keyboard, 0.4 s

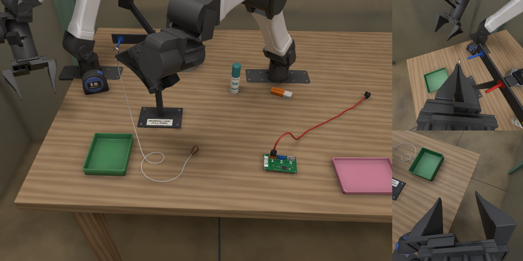R -396 529 644, 26 71 -65, -87 -12 -48, 75. L -164 404 613, -73 57 39, 53 11 84, 2. Camera 650, 0 72 69, 100 1 0

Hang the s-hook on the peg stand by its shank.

L> a1 f1 w13 i2 j1 x2
